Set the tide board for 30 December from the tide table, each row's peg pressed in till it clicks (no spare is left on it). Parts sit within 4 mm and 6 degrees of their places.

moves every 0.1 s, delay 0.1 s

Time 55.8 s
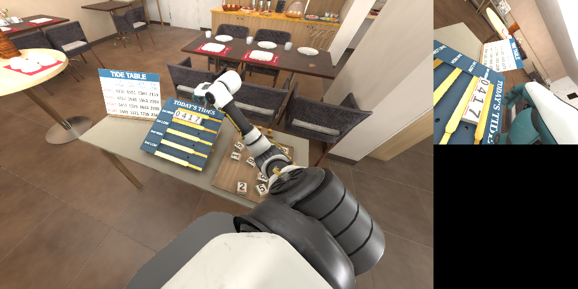C551 R486605401497595532418479554051t515514624i524579625m507580626r490541566l478539560e548607319 E460550

R551513517487532502500
R548530516488530502500
R543545514490526503500
R537553513492523503500
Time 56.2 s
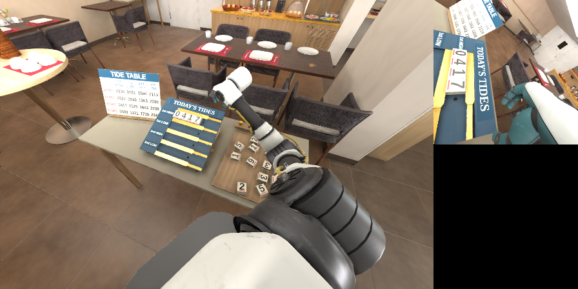C551 R507613408505599514449490585051t515514624i524579625m507580626r490541566l478539560e557601321 E460550

R533559511493520503500
R529560509494517503500
R524556507496514503500
R520550504497511502500
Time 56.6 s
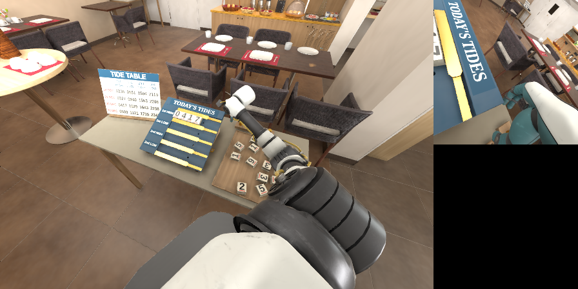C551 R520637412502600503474497596051t515514624i524579625m507580626r490541566l478539560e560604317 E460550

R513535501498507501500
R508522500499505501500
R503510499
hold
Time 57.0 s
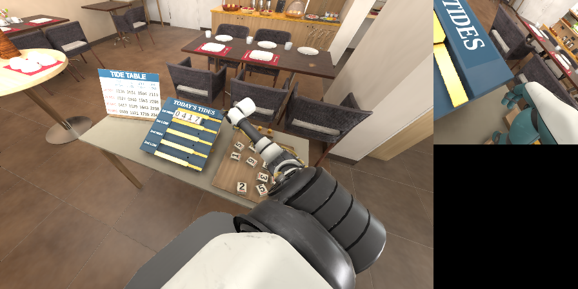C551 R525651413500600500484500599051t515514624i524579625m507580626r490541566l478539560e558608314 E460550

hold
R500497499
hold
B501502498
B503509492
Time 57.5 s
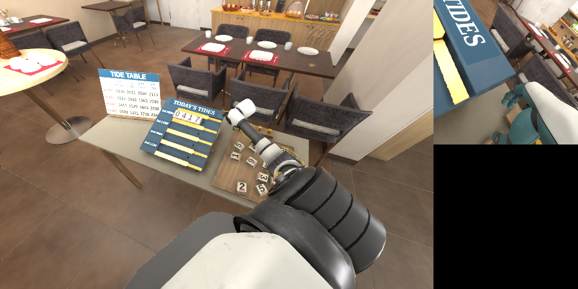C551 R525651413500600500484500599051t515514624i524579625m507580626r490541566l478539560e558608313 E460550

B506519483
B510529474
B514538466
R497498498500500499500 B516546460
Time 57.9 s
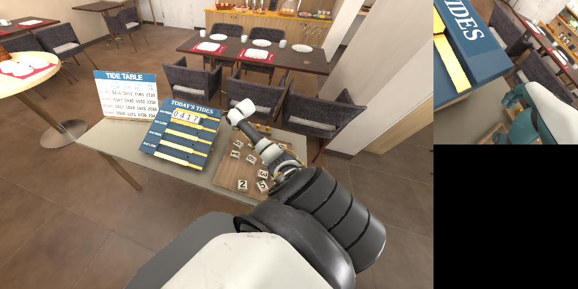C551 R524651412500600500484500599051t515514624i524579625m507580626r490541566l478539560e556608312 E460550

B519552454
B521557448
B523559445
R500499501 B524561444
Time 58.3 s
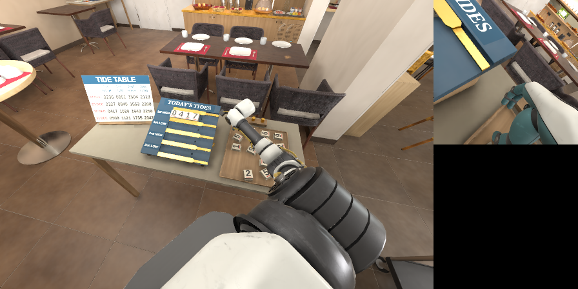C551 R524651413500600500484500599051t515514624i524579625m507580626r490541566l478539560e557608314 E460550

B524561444
B523561445
B522558447
B520554451
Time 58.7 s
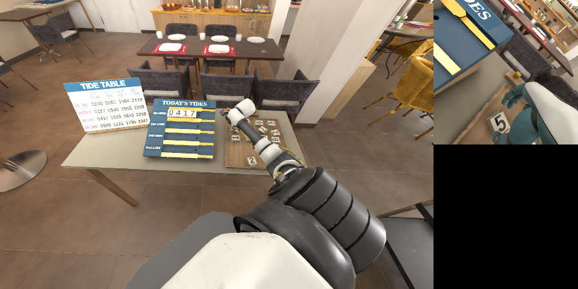C551 R525651413500600500484500599051t515514624i524579625m507580626r490541566l478539560e558608314 E460550

B517548456
B515542462
B512533470
B509524478
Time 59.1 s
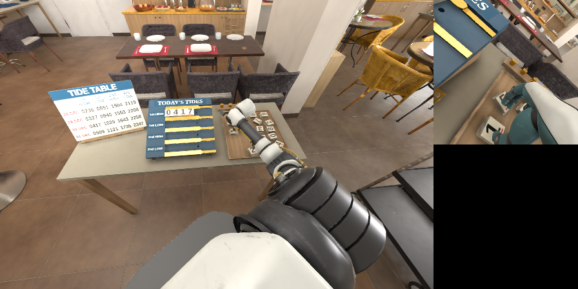C551 R526651414500600500484500599051t515514624i524579625m507580626r490541566l478539560e559608315 E460550

B505515486
hold
hold
hold
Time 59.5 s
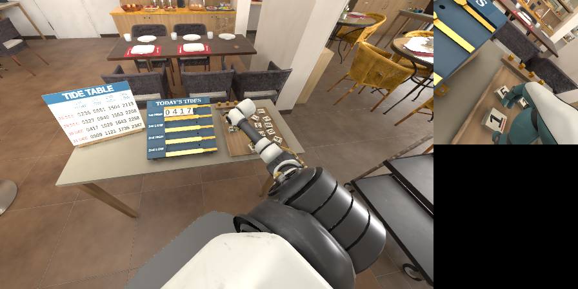C551 R526651414500600500484500599051t515514624i524579625m507580626r490541566l478539560e559608314 E460550

hold
hold
hold
hold
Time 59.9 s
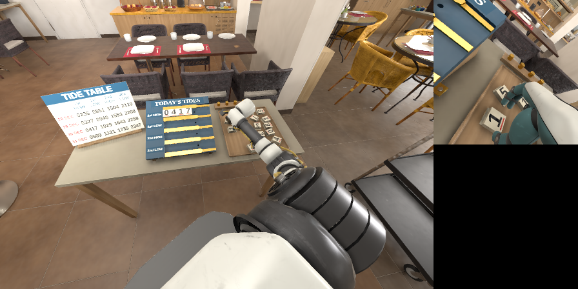C551 R525651413500600500484500599051t515514624i524579625m507580626r490541566l478539560e558608313 E460550

hold
hold
R501501499
R501504499
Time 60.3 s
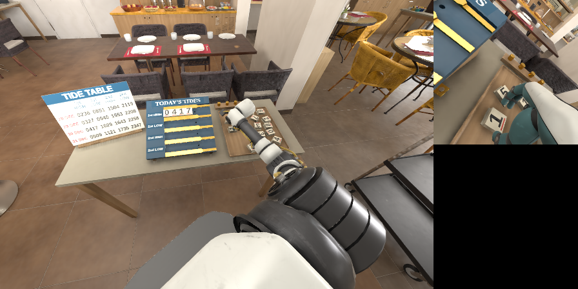C551 R525651413500600500484500599051t515514624i524579625m507580626r490541566l478539560e558608314 E460550

R501510499
R501513500
R501515499
R500514499
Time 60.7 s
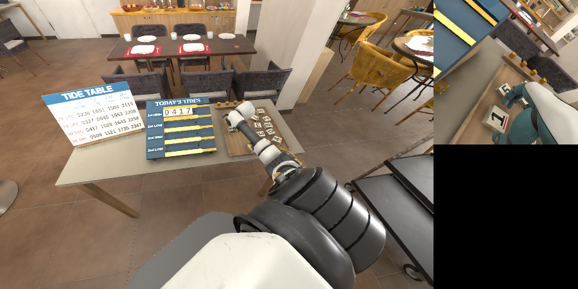C551 R525656413500600500484500599051t515514624i524579625m507580626r490541566l478539560e557609313 E460550

R500511499
R500507499
hold
hold
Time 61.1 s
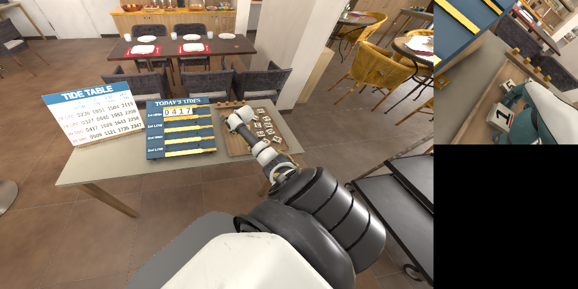C551 R526661414500600500484500599051t515514624i524579625m507580626r490541566l478539560e555610312 E460550

hold
R500498498t500506500i500494500m500495499
Rt500511500i500490500
R500498498t500506500i500495500m500495500
Rt500503500i500496500m500496500
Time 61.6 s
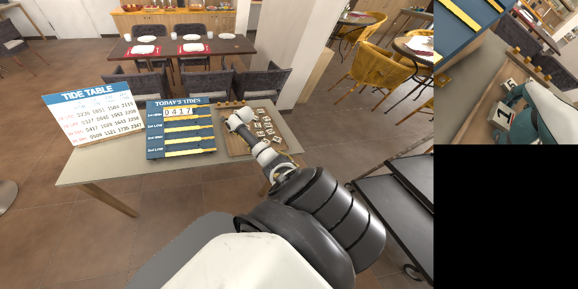C551 R526661413500600500484500599042t515518624i524574625m507576625r490541566l478539560e555611312 E460550

Rt500497500i500501500m500496500
Rt500499500m500498500
Rt501509499i499497500m500498500r500500499l501500499
Rt501518497i499492499m499494498r500500497l501500497
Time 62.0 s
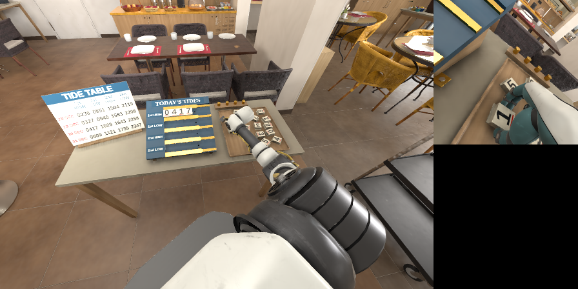C551 R526661413500600500484500599039t515518624i524573625m507572625r490541566l478539560e555611312 E460550

R500494499t502523495i499489498m499490497
R500489499i499489497m499489496r500500497
R499481499500501501500t501522494i499487497m500487496r500500497l500500498
R498474498500502501500l500500498
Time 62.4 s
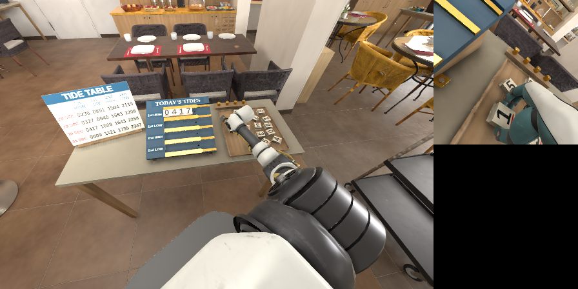C551 R526660413500600500484500599035t515522624i524572625m506572625r490541563l479539557e556610312 E460550

R494468498500506502500r500500497l500500498
R489467496499512503500r500500497l501501498
R481467495500522506500
R474469493500531508500m499489497r500501497l500501498
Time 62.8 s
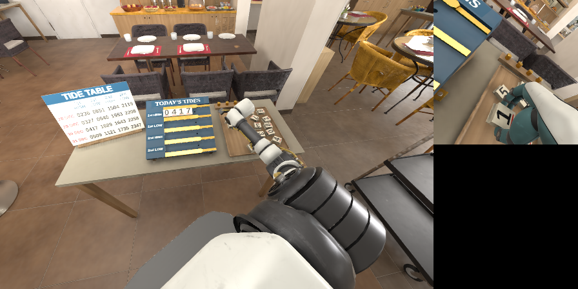C551 R523649413497600500492500600034t515522624i524571625m507571625r490541560l479540554e557608314 E460550

R468471491502538510500
R466472491504542511500
R465475490506544511500r499501498l500501498
R464479490507544511500
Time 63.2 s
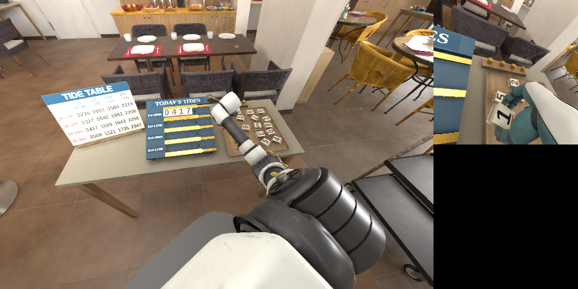C551 R512637410485599507541499591034t515522624i524571625m506572625r491541557l479541552e542613314 E460550

R463484489508544509500
R463489488509543508500
R465493488509539505500
R469496490509533503500
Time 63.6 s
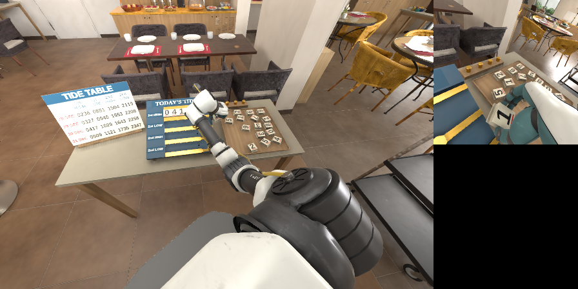C551 R498631407483594528586500551034t515522624i524571625m506572625r490542556l478542551e517614312 E460550

R477497492507523502500
R485498494505515501500
R493498497503507501500
hold
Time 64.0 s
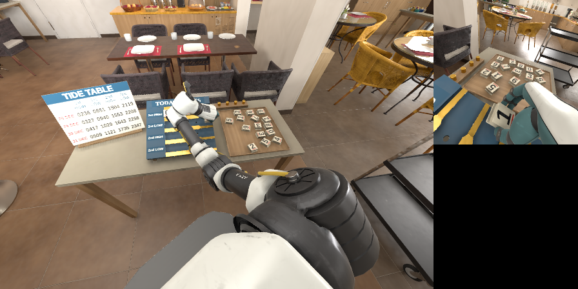C551 R488630405493590542598500518034t515522624i524571625m506572625r490542556l478542551e502610311 E460550

R499498499500500500500
hold
hold
R500503500
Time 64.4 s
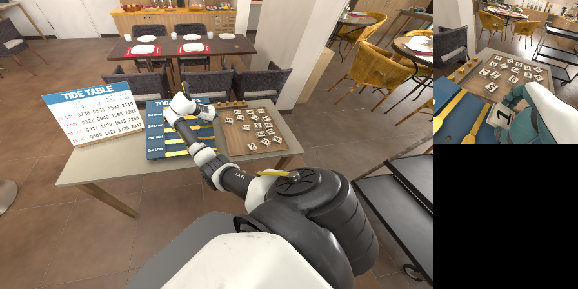C551 R488630405493590543599500516034t515522624i524571625m506572625r490542556l478542551e500609311 E460550

R500509503501501501500
R500513504
R500513505501501501500
R499510504
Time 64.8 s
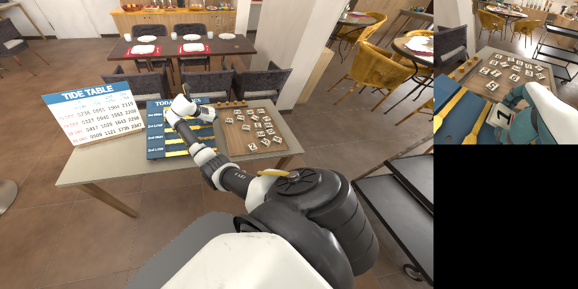C551 R487634406493590544599501515034t515522624i524571625m506572625r490542556l478542551e501609311 E460550

R499507502
R499505499
R499503497
R499501497498500500500
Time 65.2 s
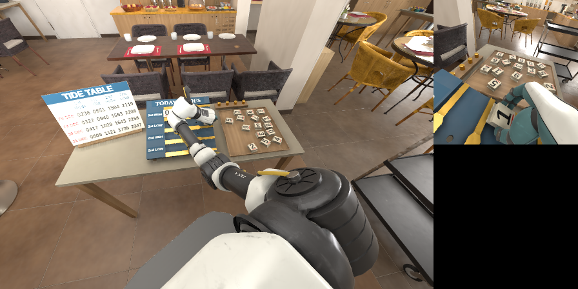C551 R487638408493589544599501514034t515522624i524571625m506572625r490542556l478542551e501609312 E460550

R499500498496500499500
R498501500493500499500
R496502501491500498500
R491501500493500499500
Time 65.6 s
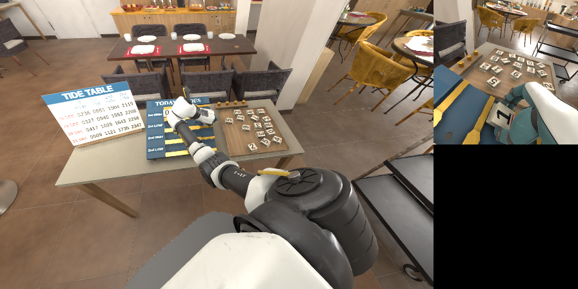C551 R487639407494592540599501514034t515522624i524571625m506572625r490542556l478542551e499607313 E460550

R486500498
R481500496
R477500496
R473499495
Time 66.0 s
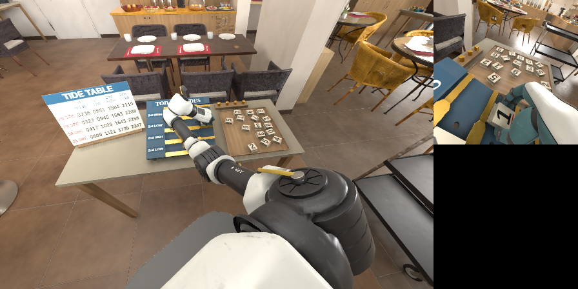C551 R482639407495594534599501514034t515522624i524571625m506572625r490542556l478542551e495602316 E460550

R471498494501500500500
R475498494
R482497495
R491497497
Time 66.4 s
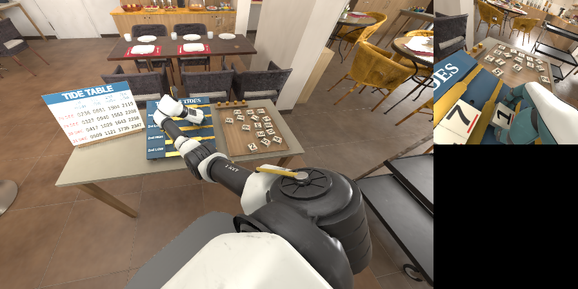C551 R472639406495594534599500514034t515522624i524571625m506572625r490542556l478542551e488598315 E460550

hold
hold
hold
hold
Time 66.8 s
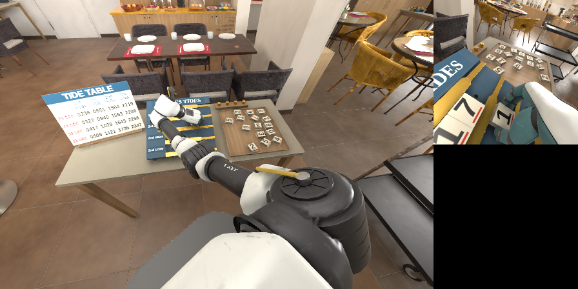C551 R470639405495594535599500514034t515522624i524571625m506572625r490542556l478542551e487596315 E460550

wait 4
R501497499t501511498i499494499m500494498
R502497499t500501500i500499500m500499500
R502494497t500498500i500502500m500502500
R502489495t500496500i500504500m500504500
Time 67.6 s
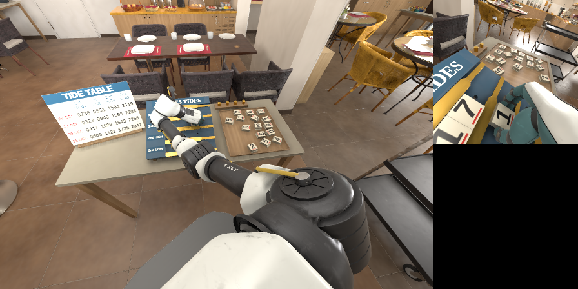C551 R470639405495594535599501514037t515520624i524572625m506572625r490542556l478542551e487597315 E460550

R503481493t500492500i500509500m500509500r500499502l500499501
R506474492i500508500m500508500r500499506l501497503
R516469493499499500500t500495500i500505500m500505500r500500505l501498505
R529468495497499500500r500499503l500499503
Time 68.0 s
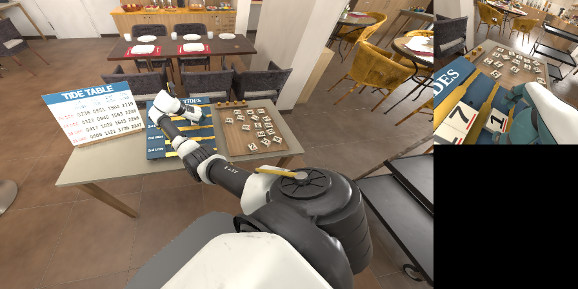C551 R472631403494594535599501514052t514513625i524580625m506581625r490541559l479540553e488599314 E460550

R544472498496498499500r500500502l500500502
R556476501495498499500r500500502l500500502
R564486503494497499500r500500502
R567493504494497498500r500500502
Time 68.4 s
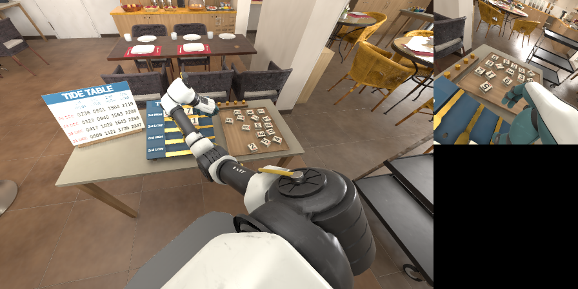C551 R491621403494596529599501517054t514512624i524581625m506581625r490541563l478539556e498604316 E460550

R567502503494496498500r500500502l500500502
R568508503494496498500r500500502
R567513504494496498500
R567516504494497498500r500499501l501500502
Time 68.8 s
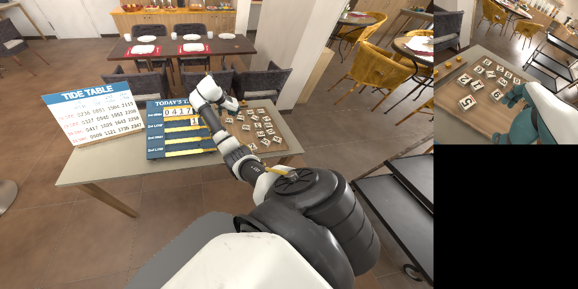C551 R518623404495598520597501522054t514512624i524581625m506581625r490541565l478539558e520608320 E460550

R565518504494497498500l501500501
R565520503494497498500
R564522503494496498500
R564524503494496498500
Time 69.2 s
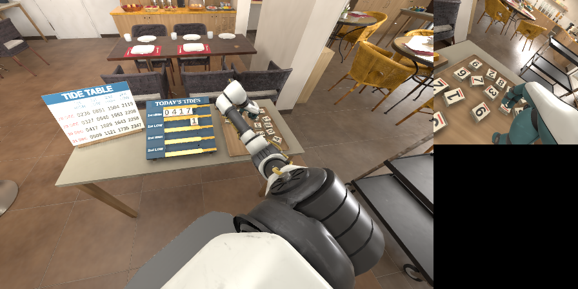C551 R544632406496599511596501527054t515512624i524581625m506581625r490540566l479539559e545607320 E460550

R563526504495497498500
R561526504495497498500
R556525503496498498500
R548521502497498498500
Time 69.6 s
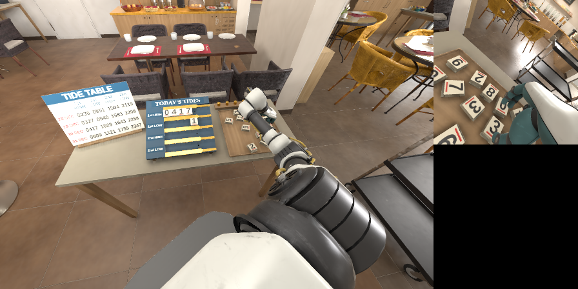C551 R569643408498600503595501532054t515512624i524581625m506581625r490540566l479539559e563601318 E460550

R534515500498498498500
R521509499
R509504499
hold
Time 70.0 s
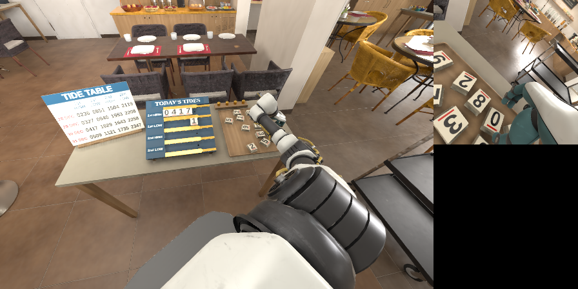C551 R582650408500600500594500534054t515512624i524581625m506581625r490540566l479539559e568598318 E460550

R500498499500500500500
R499498498
hold
R499499498t501504500i500498500m500498500
R500502499t501511499i499495500m500495499r500500498l500500498
R499507499t501505500i500497500m500497500r500501500l500500499
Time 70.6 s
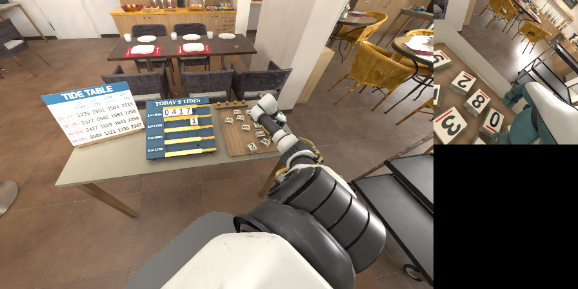C551 R583650408500600500594500534053t515513624i524580625m506581625r490540566l479539559e568598318 E460550

R499512499t500499500i500499500m500499500r500500501l500500501
R499514499i500502500
R499514498m500501500l500500501
R499512498500499499500i500501500
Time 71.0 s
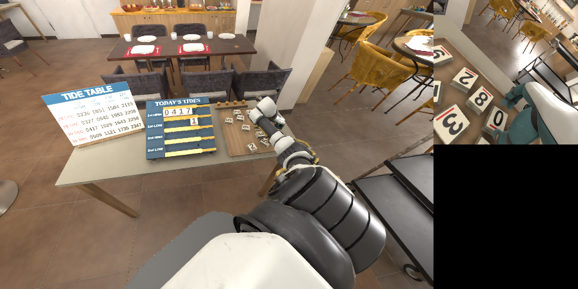C551 R583655408500600500594500534047t515516624i524578625m506578625r490540566l479539560e565600318 E460550

R499509498
R500504499500500500500
hold
hold
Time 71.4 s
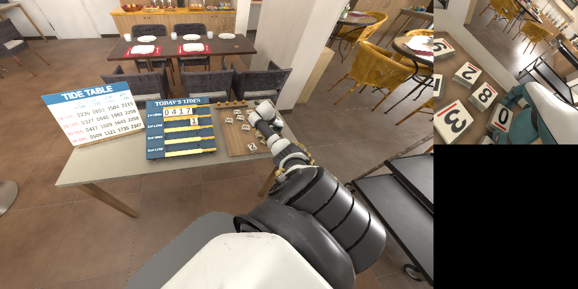C551 R583659408500600500594500534049t515515624i524579625m506579625r490540566l478539560e562602318 E460550

hold
R499498498t500505500i500495500m500495500
R498498498
Rt500505500i500495500m500495500
Rt500499500i500499500m500499500
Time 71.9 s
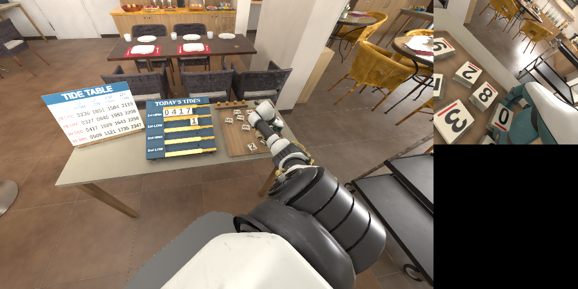C551 R582660408500600499594500534042t515518624i524575626m506575625r490540566l478539560e562602318 E460550

Rt500504499i500498499m500498499r500500499
Rt501509499i500496499m500497499r500500497l501500497
Rt501513498i500495499m500496499
R500497499m500496499r500500497
R500493499i499494499m500494499r500500497l501500497
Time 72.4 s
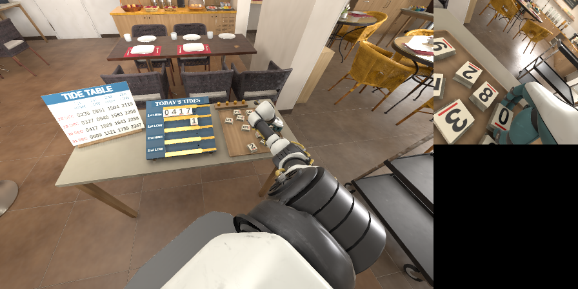C551 R582660408500600499594500534040t515519624i524574625m506574625r490540564l479539558e562602318 E460550

R500489498r500500497
R500481498r500500497
R498475499500499500500r500500497l500500498
R490470499501496499500
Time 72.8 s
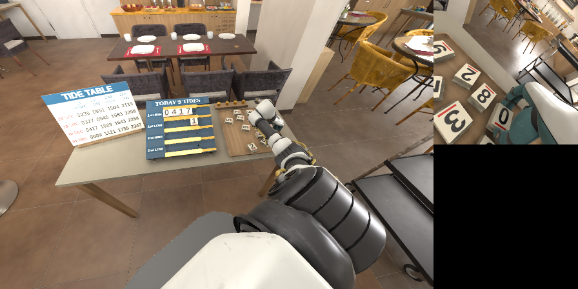C551 R582656408500600500594500534040t515519624i524574625m506574625r490540561l479539555e564601317 E460550

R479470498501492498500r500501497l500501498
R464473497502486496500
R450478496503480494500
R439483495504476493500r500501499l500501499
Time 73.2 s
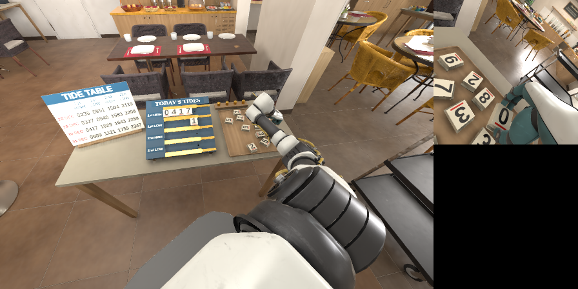C551 R575645408503600502590496544040t515519624i524574625m506574625r490540558l479540553e569599316 E460550

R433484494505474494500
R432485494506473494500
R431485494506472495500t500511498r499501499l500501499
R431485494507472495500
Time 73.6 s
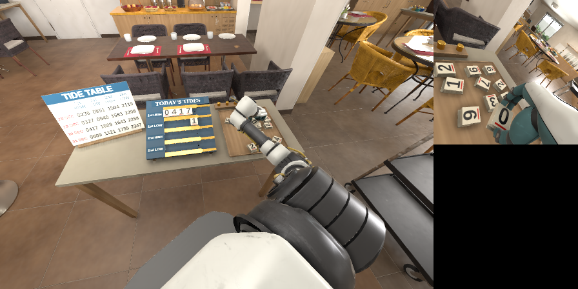C551 R550639407511599511568485571040t515519624i524574625m506574625r491541557l479541552e563608311 E460550

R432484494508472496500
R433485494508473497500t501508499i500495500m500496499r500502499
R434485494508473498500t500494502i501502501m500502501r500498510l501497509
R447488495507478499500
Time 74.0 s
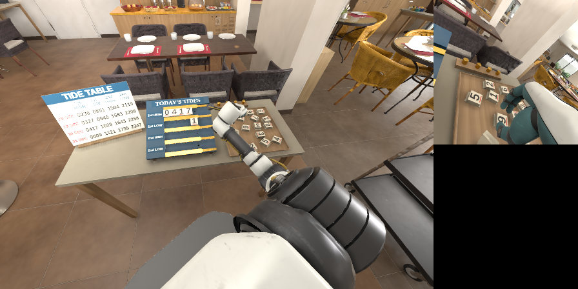C551 R522633405510596525535473590023t516530622i523568624m506568624r490542556l478542551e549617305 E460550

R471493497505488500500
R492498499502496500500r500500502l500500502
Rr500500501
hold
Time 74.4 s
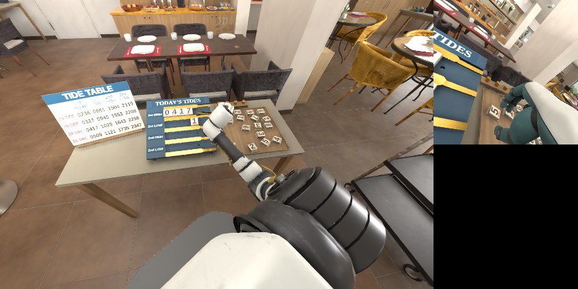C551 R508630405506594533516466593033t515523625i524571625m506571625r490540566l479539560e543621302 E460550

hold
R502498494499503500500
R506498488496506501500
R513499478493511502500
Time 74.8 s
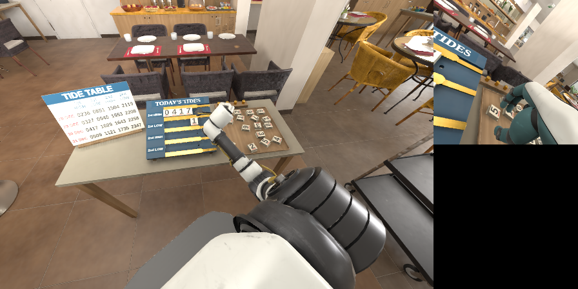C551 R509630404506594533517467593033t515523625i524571625m506571625r490540566l479539559e543621302 E460550

R519500469490516504500
R524504459487521505500
R527507454485524506500
R526510456487523506500
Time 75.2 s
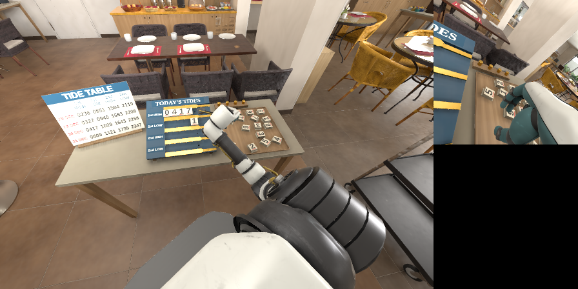C551 R516632392506598519537480591033t515523625i524571625m506571625r490540566l479539559e546621300 E460550

R523511462489520506500
R516509472492515504500
R510506482494510502500
R504503491
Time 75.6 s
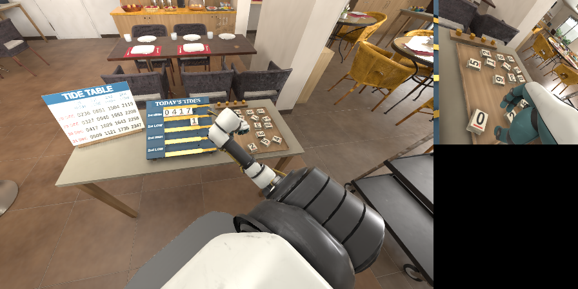C551 R524636377501600503562497578033t515523625i524571625m506571625r490540566l479539559e554620297 E460550

hold
hold
hold
hold
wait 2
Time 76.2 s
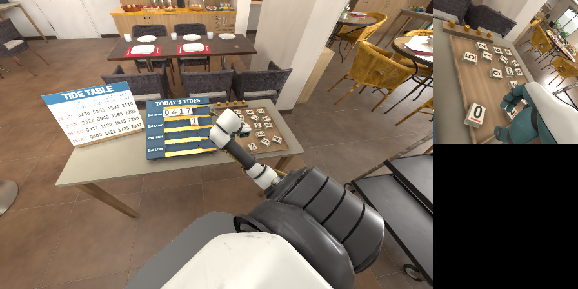C551 R526637375501600500565500576033t515523625i524571625m506571625r490540566l479539559e556620297 E460550

hold
R493499498500496501500t500492500i500508500m500508500
R486498496501490501500
R476498492501481501500i500507500m500507500
R468498489502473501500
R459498487503465501500
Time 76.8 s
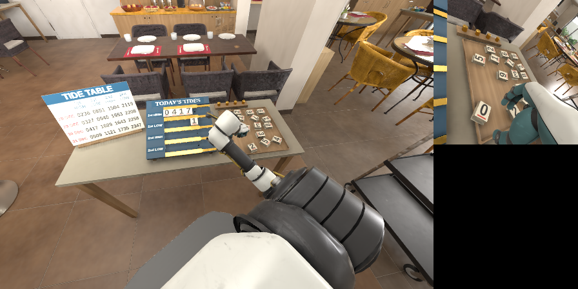C551 R521637373500600501554500584048t515516625i524578625m506578625r490540566l479539559e554621294 E460550

R454498485504460502500t500499500
R451498484504458503500
R451500484503458503500
R451502484503457504500
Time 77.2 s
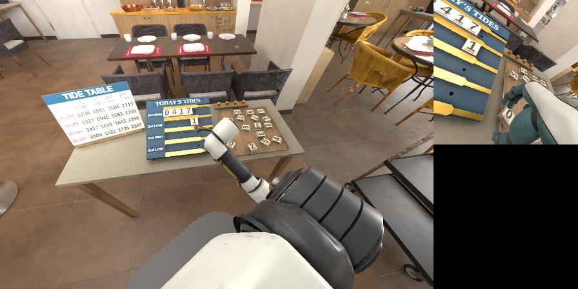C551 R503637368496600504505496600049t515515625i524579625m506579625r490540566l479539559e550626286 E460550

R451504485502457504500
R450506485501458505500
R451507486501459505500
R455507486501462505500
